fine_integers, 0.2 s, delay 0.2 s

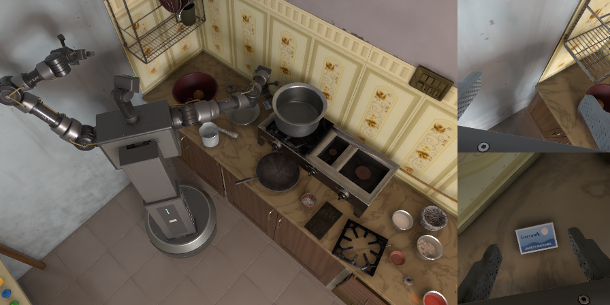R 397 -786 888, 2 -27 -96, -100 -7 0, 75. L 422 193 1515, 74 -10 -66, -14 -99 0, 110. Base. Camera -1011 -311 2692, 51 -6 -86, -22 -97 -6
39651,-78627,88810,21471,-20038,2948,7500,42236,19321,151522,28083,-1985,12620,11000,0,0,0

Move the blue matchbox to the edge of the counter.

39660,-78506,87443,21462,-20011,2996,7500,42212,19323,151524,28083,-1985,12621,11000,0,0,1
